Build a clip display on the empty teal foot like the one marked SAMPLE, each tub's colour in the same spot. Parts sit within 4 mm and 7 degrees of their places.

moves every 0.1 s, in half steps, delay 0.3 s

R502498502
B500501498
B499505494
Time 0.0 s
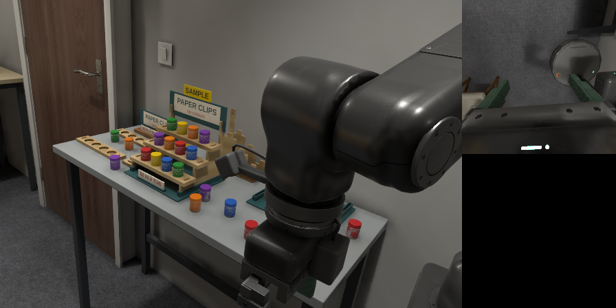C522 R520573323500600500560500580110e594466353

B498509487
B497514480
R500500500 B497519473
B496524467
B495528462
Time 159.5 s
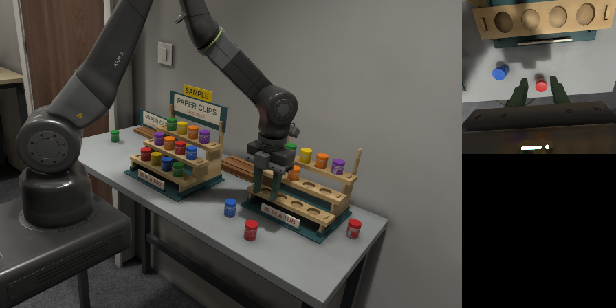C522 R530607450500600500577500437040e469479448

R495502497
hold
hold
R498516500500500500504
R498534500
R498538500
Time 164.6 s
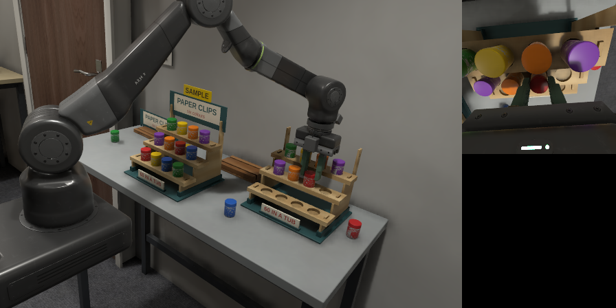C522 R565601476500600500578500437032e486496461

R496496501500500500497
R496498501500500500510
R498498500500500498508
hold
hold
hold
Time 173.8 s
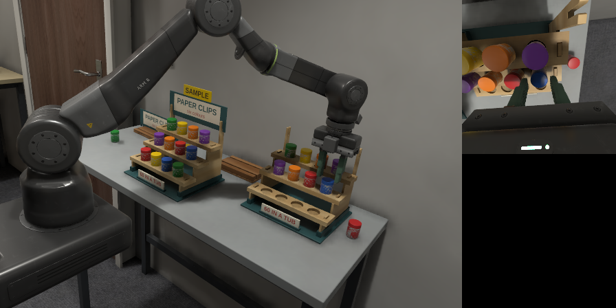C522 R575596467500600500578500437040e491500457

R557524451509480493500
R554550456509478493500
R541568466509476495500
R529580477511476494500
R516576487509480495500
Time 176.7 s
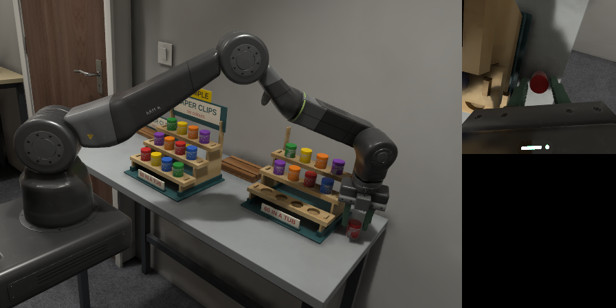C522 R593623453506599516595500467032e508521447

R498448498
R496418499500504500500
R491402497500508500500
R478400489500512500500
R458408476500512500500
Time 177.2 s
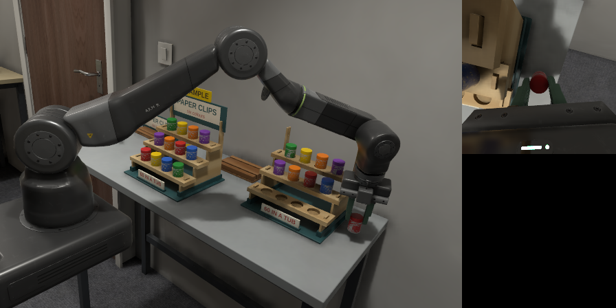C522 R593616452506599516594500466032e506518446

R432428476500512500500
R409450489500512500500
R401474511500512500500
R400492531500512502500
R404504549500512502500
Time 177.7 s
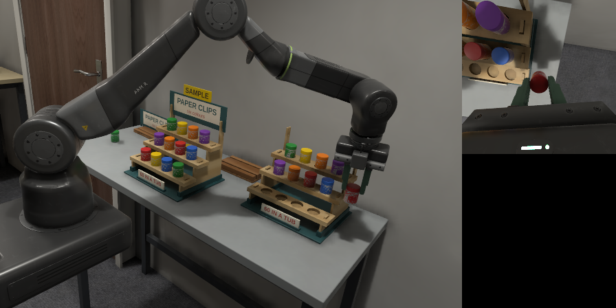C522 R582594448508598515590499456032e494500443

R412512560500510500500
R417518565500510500500
R422524570500512500500
R426530574500512500500
R432538575500512502500
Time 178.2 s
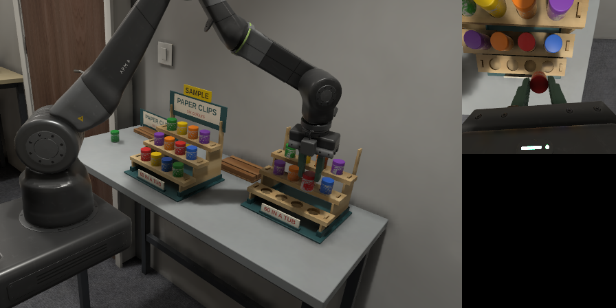C522 R557594460510598514584499447032e476484447

R443540565502510502500
R455538549502508500500
R472528530
R488512512500502500500
R496502503
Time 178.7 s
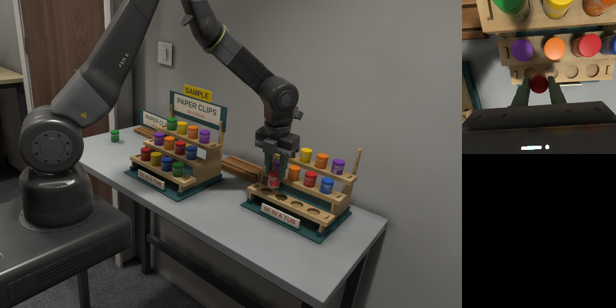C522 R539605479511598513578500437032e468481459

R498498498
hold
R498500498
R496504499
R496508499
R498508498
R498508498
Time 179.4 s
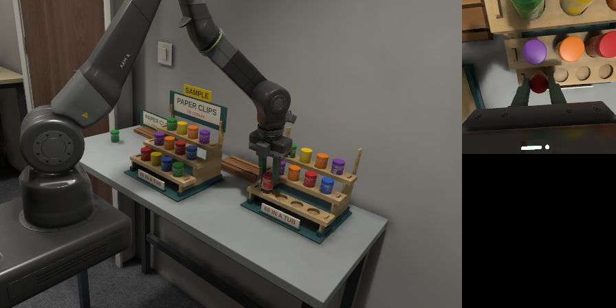C522 R537607481511599513577500436032e468481460

R498508498
R496508501
R496508501
R498506500
hold
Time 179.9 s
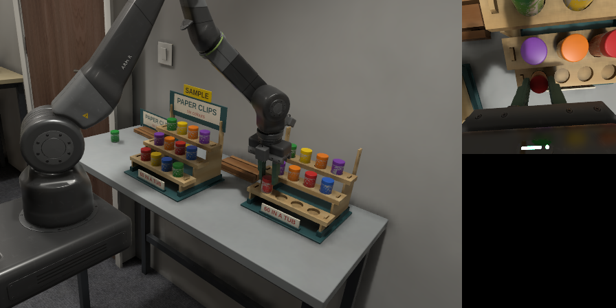C522 R537610481511599513577500437032e470483461

R498498498
hold
hold
R498498500500500500510
R498498500500500500508
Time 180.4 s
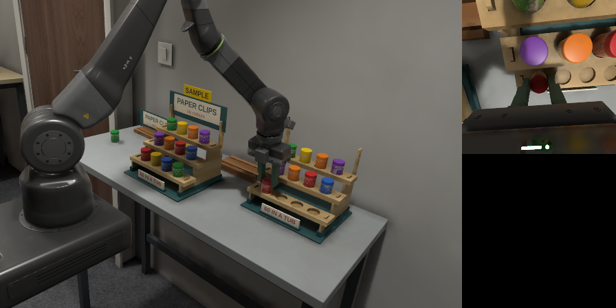C522 R537611481511599513577500437032e471483461

hold
hold
hold
hold
R498480498
R498448498
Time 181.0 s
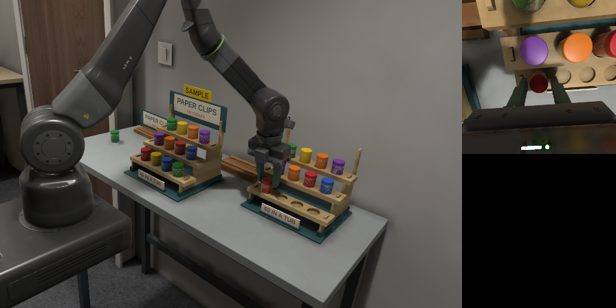C522 R537611481511599513577500437040e471483461

R493420509500506498500
R486408528502514498500
R479410548504524497500
R473422561504532497500
R470438567504536497500
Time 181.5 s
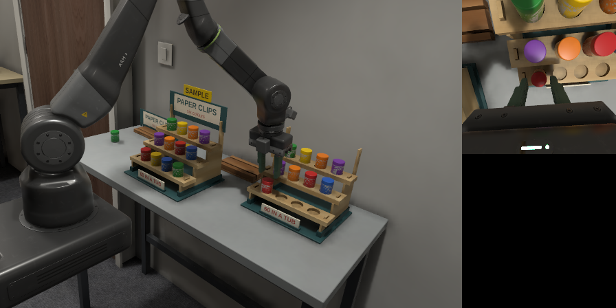C522 R537599482512598513575500434040e461477458

R468450570503538495500
R468456570503538495500
R466462568503538495500
R466466568503538495500
R466470568501538496500
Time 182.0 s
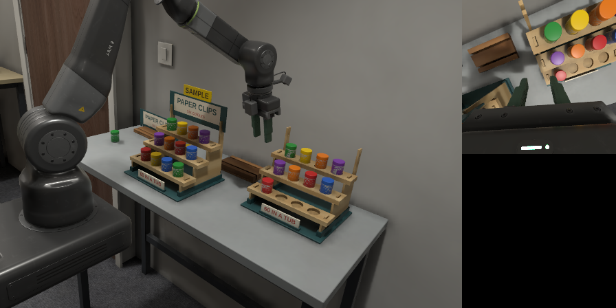C522 R530582498518598512554500416040e450472460

R465474566501538496500
R463478564501538496500
R463482562501538494500
R463484564501538494500
R461486562501538496500
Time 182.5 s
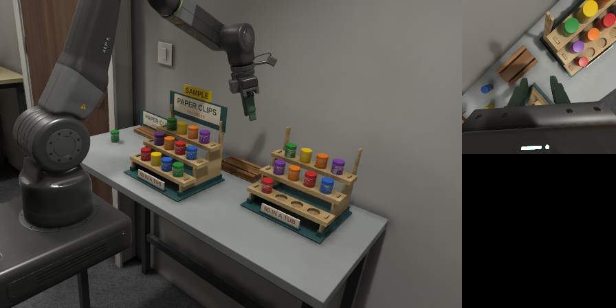C522 R522573516526597505521499402040e442471465

R459488561501538496500
R456494559501538494500
R454498559499538494500
R452502558499538496500
R452504556499538496500
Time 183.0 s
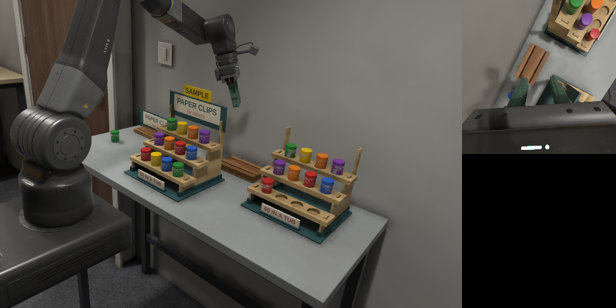C522 R510569536531595494482499402040e437475477

R449510552499536494500
R447516550497536496500
R442524547497538496500
R438532544497538496500
R435544536497538496500
